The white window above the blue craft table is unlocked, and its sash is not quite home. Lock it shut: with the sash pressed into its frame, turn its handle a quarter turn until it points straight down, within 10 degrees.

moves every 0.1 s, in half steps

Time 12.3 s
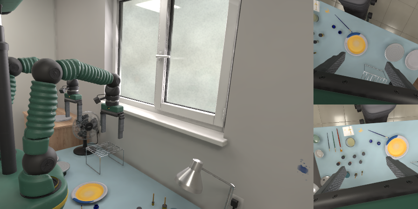C512 R450594490500600500418500558110e407516425 L379594550500600500418500558110e332517487

R498454499e500458503 L498452499e502458501
R498456499e500458500 L498456499e502458501
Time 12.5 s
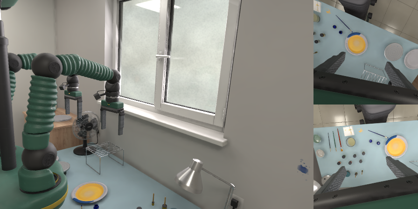C512 R450590490500600500418500557110e407512425 L379589550500600500418500558110e332513487

R500456497e502458501 L500456497e500458503
R498456496e502458501 L500456497e500458503
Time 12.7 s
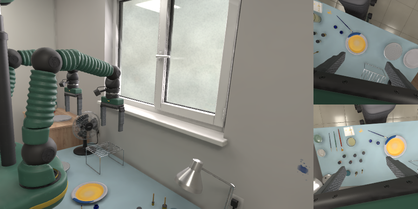C512 R450585490500600500418500558110e407507425 L379585550500600500418500558110e332509487

R497454497e502458501 L497454497e502458501
R498454499e502458501 L497454497e502458501
